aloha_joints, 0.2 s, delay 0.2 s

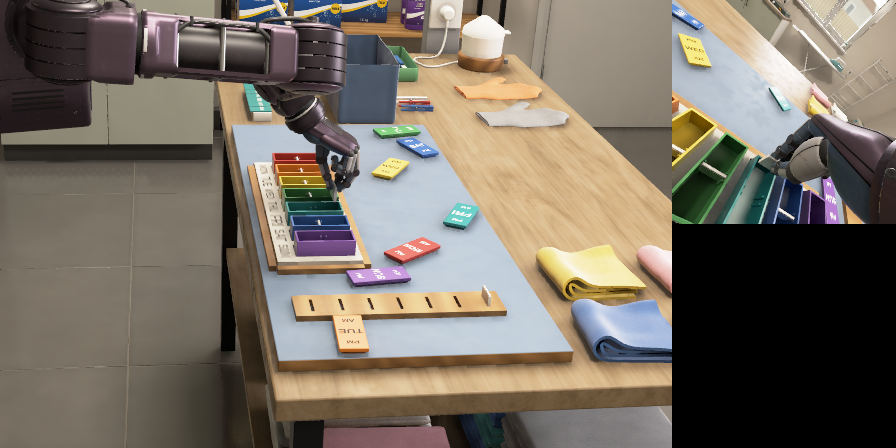R joints 86 11 -112 95 46 -81 115, 522 22 101, 1 0 -100, 95 -33 1, 0, tips 12 31 105, 20 42 106, 5 44 106, -8 34 50, -18 34 46. Torso joints 742. Base. Camera -170 -1494 773, 38 83 -41, 92 -40 5
[1.493, 0.196, -1.948, 1.655, 0.809, -1.414, 2.008, 0.00, 0.012, 0.031, 0.105, 0.020, 0.042, 0.106, 0.005, 0.044, 0.106, -0.008, 0.034, 0.050, -0.018, 0.034, 0.046, 0.742, 0.000, 0.000, 0.000]

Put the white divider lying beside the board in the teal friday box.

[1.575, 0.144, -2.078, 1.745, 0.876, -1.391, 2.176, 0.00, 0.014, 0.040, 0.102, 0.020, 0.040, 0.105, 0.004, 0.040, 0.104, -0.008, 0.035, 0.050, -0.017, 0.034, 0.046, 0.742, 0.000, 0.000, 0.000]
